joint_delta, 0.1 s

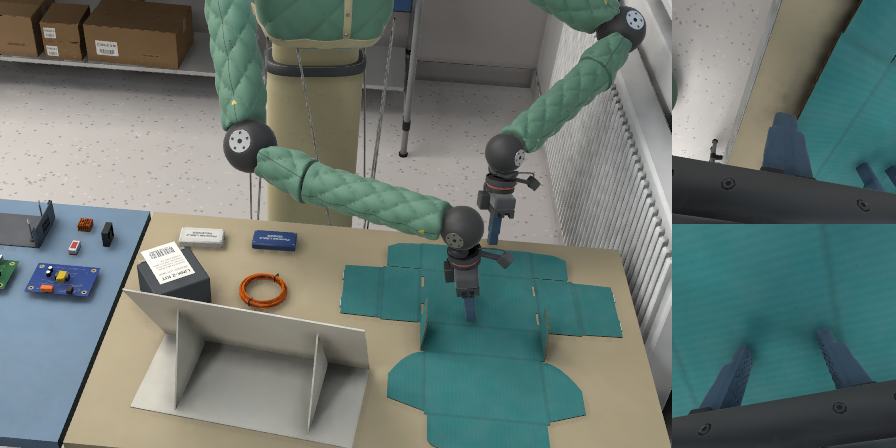R joints 48 -2 -66 67 46 -80 -22, 776 276 867, 4 21 -98, 99 -16 0, 65. L joints 21 66 -53 121 42 -65 -37, 580 368 878, 28 -5 -96, 96 0 28, 0. Torso joints 884. Base. Camera 2065 -175 2147, -77 9 -63, 9 100 4

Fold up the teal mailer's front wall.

R497499498496500503498501 L499495497490496507490501
